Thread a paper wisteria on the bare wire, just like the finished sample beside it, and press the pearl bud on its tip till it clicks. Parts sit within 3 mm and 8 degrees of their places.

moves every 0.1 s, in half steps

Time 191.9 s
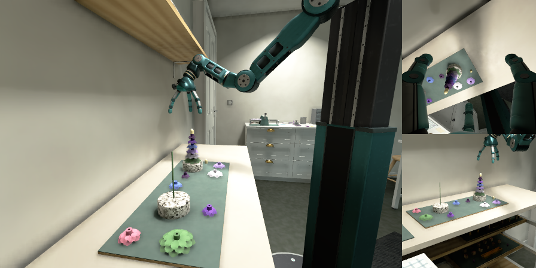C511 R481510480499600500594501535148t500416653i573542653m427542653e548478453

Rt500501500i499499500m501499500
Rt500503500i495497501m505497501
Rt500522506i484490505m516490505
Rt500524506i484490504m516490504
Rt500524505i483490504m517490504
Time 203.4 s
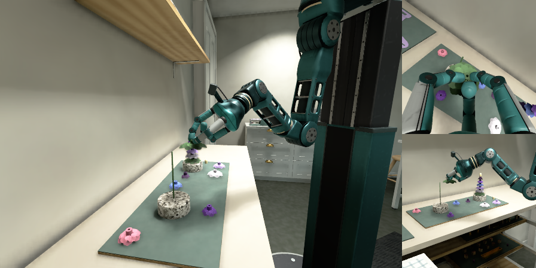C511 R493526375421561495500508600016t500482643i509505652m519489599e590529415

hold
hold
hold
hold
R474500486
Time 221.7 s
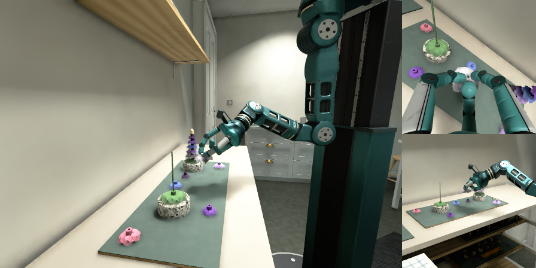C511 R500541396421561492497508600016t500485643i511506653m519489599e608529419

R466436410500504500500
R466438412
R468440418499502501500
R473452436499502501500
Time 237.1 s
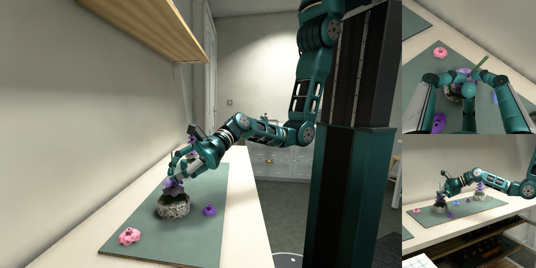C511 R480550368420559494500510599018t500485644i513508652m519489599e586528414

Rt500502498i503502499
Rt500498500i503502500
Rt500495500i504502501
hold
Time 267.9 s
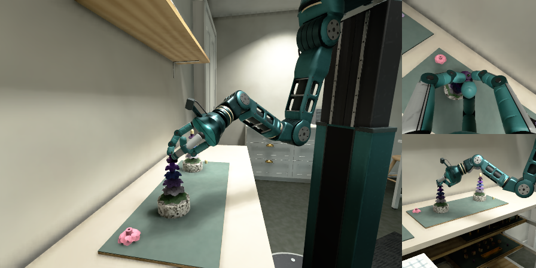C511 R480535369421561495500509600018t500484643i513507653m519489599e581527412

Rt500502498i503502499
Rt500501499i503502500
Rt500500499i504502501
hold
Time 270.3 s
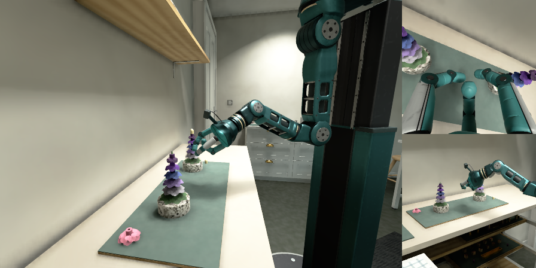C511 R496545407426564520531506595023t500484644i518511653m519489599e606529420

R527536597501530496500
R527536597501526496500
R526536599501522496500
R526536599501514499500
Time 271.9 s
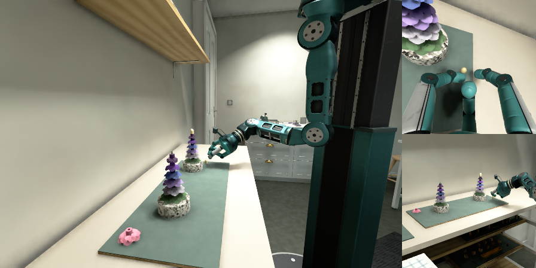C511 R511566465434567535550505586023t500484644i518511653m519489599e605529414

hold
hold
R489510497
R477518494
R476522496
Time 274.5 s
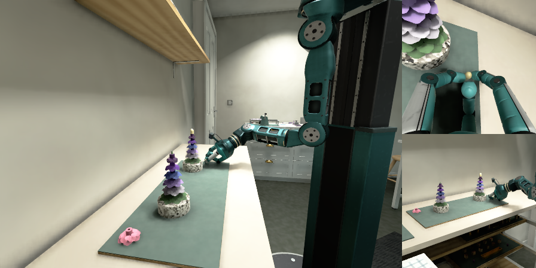C511 R506572465434567535551504586017t500484644i511507654m519489599e603529416

Rt500501499i496498498
R500498500
R500496500
R500490497
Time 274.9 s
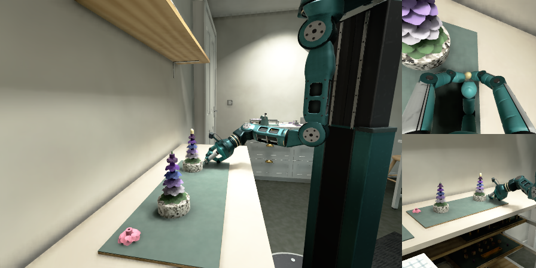C511 R506572465434567535551505586017t500483643i511506653m519489599e603529416

R500478483
R501464465500496500500
R501452439500492500500
R501444419501488501500
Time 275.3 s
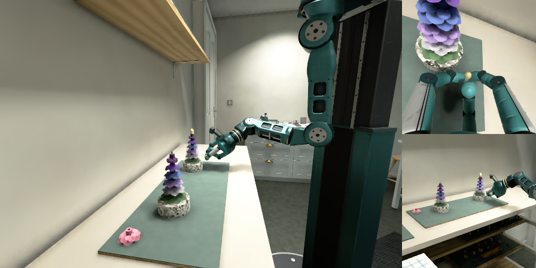C511 R507564455433567533547504588017t500483643i511506653m519489599e606529414

R500442407501486501500
R495444402500484500500
R488446401500482500500
R483450401499480501500
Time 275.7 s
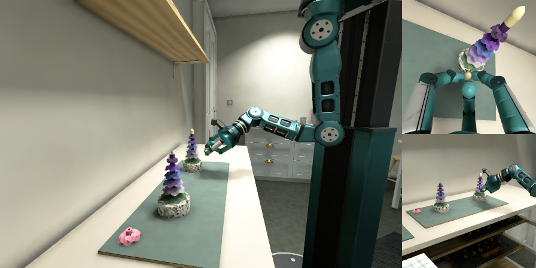C511 R505552434430566525537503593017t500483643i510506653m519489599e613528414

R475454403499480501500
R470458403500480500500
R464460400499480499500
R461462400497480500500
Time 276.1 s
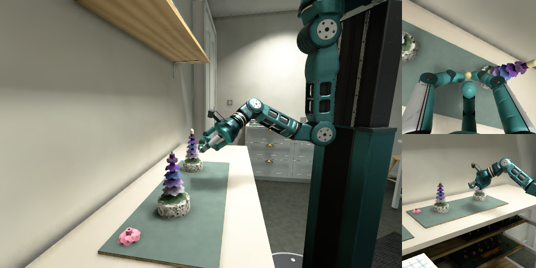C511 R499543413427567515524504597017t500483643i510506653m519489599e608529419

R461464400499480501500
R464464400500480500500
R464464400500480500500
R467464400499482499500
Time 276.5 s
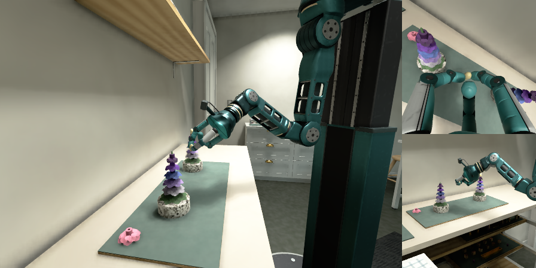C511 R491535392425566505510503599017t500483643i510506653m519489599e595529418

R471462401497484500500
R474464407499486501500
R480470427500488500500
R487478451
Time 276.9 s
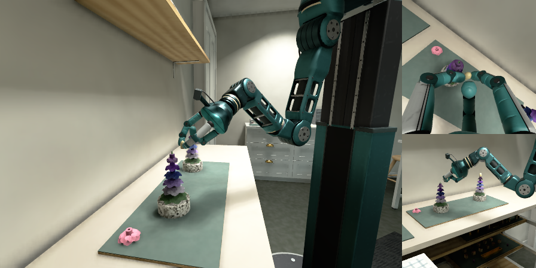C511 R486529374425567499501504600017t500483643i510506653m519489599e582527413

R494488475
R499496493499498501500
hold
hold
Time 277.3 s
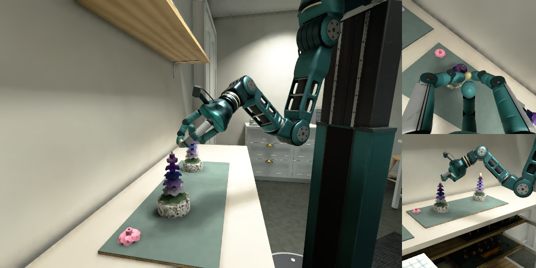C511 R486528372425566498501504600017t500483643i510506653m519489599e580527411

hold
hold
R487500496
R476500490
R472502489
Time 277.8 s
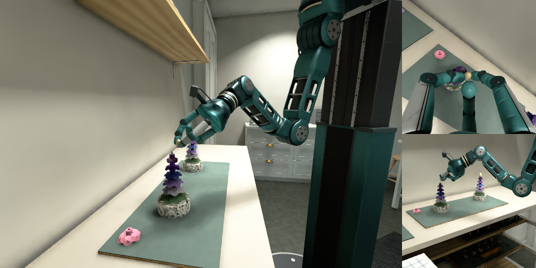C511 R484528371425566498501504600017t500483643i510506653m519489599e578526411

R476506487
R483506492
R493506496
R497512500
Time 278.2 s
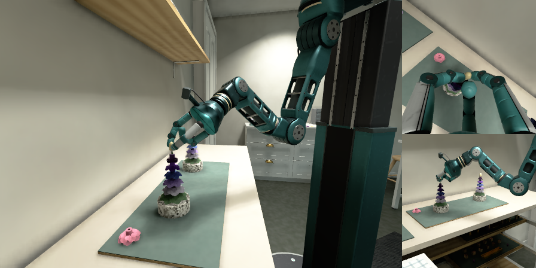C511 R480529369425566498501504600017t500483643i510506653m519489599e576525410

R500516500
R501512501
hold
hold
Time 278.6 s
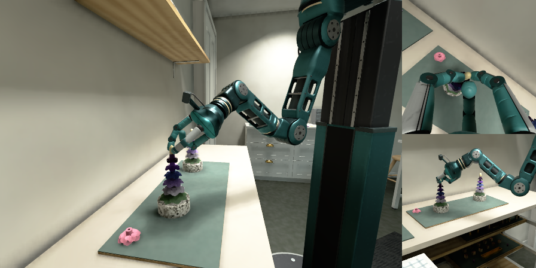C511 R480531369425566497500504600017t500483644i510506653m519489599e577526410

hold
hold
Rt500495501i503502500
hold
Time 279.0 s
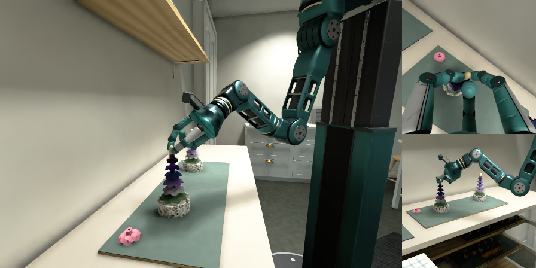C511 R480531369425566498500504600020t500480644i511506653m519489599e577526410

Rt500496500
Ri503502500
Rt500501500i503502500
Rt500502500i503502500
Rt500502500i503502500
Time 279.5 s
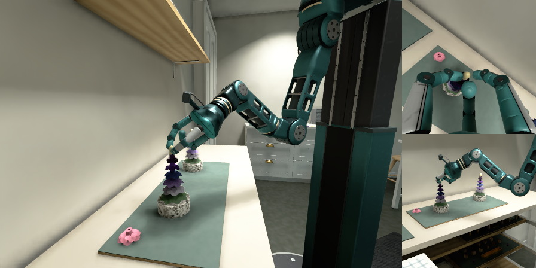C511 R480531369425566498501504600024t500479644i515509653m519489599e577526410

Ri503502500
Ri503502499
Ri503502499
hold
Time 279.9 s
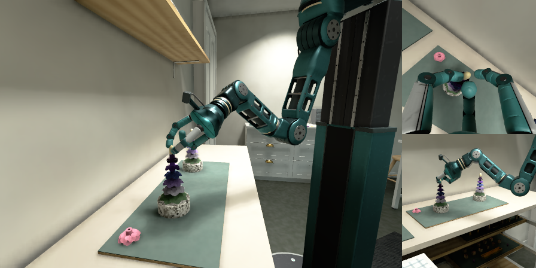C511 R480531369425566498501504600026t500480644i518511652m519489599e577526410

Ri502501500
R500498500
R500484500494500503500
R499470501489500506500
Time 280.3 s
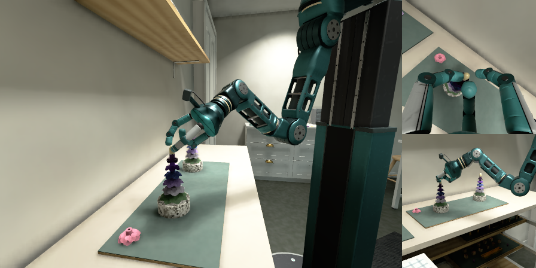C511 R480529369424565496500507600027t500480644i520512652m519489599e577526410

R497472503487500507500
R496482507489498509500
R493494513487498510500
R490502516487500510500
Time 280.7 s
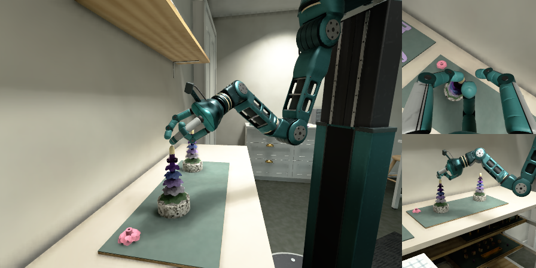C511 R479526370421560490499515599027t500480644i520512652m519489599e578526412

R493508510
R499510504
R499510501
R499514499
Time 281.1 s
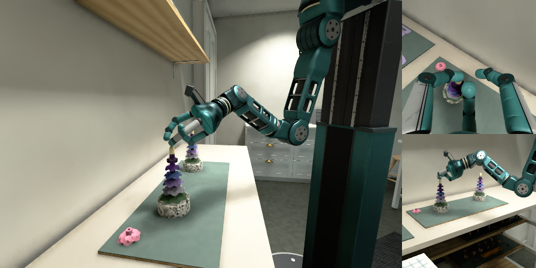C511 R478527372419558488499518598027t500480644i520512652m519489599e580527413

R499518499t500501499
R499522499500500497500t500502498
R497526500
R497528500t500501499
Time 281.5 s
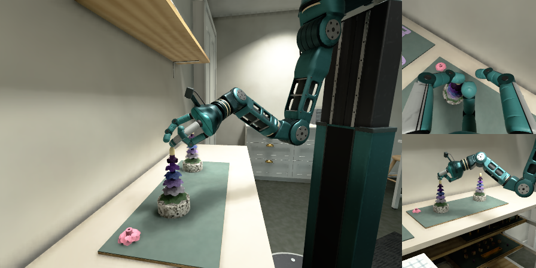C511 R478528372419557488499519598025t500483640i520512652m519489599e581527413

R499522499
Rt500498502
Rt500497504
hold
R501518499t500484511i517510501m490506522
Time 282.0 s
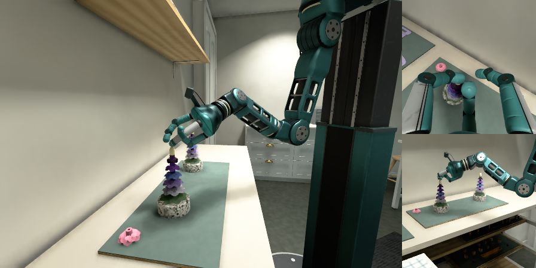C511 R478528372419557488499520598025t500483640i520512652m519489599e581527414

R501504499t500451511i528516500m448530551
R503486500t500440507i530517500m436537549
R507468501t500449499i522512499m443533529
R516446507t500473494m463522506
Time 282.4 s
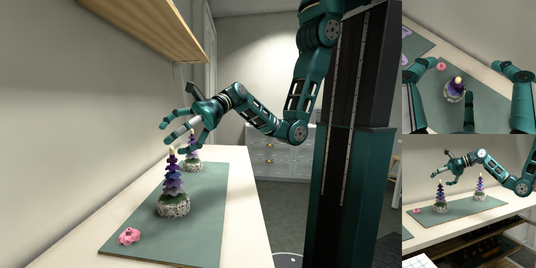C511 R479523372420558488499519598107t500422649i552530653m458524653e580527413

R533438521t500506501
R548438531t500516504
R555450535t500517504
R551462534t500508502
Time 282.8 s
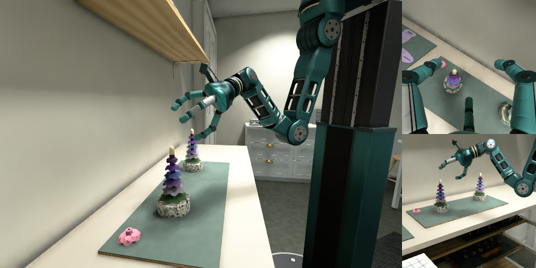C511 R489512379420558488499519598110t500435652i555532652m446531652e580527414

R540476525
R528486517
R514494508
hold
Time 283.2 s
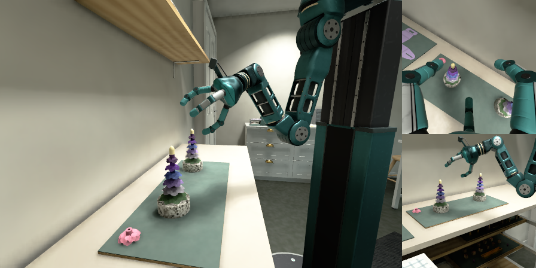C511 R494509382420558488499518598109t500437653i555532652m446531652e583528416

R500500500
hold
hold
hold
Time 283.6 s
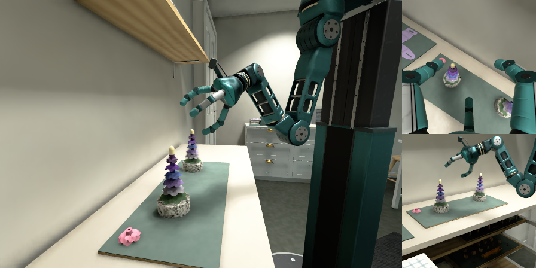C511 R494509382420558488499518598109t500437653i555532652m446531652e583528416

hold
hold
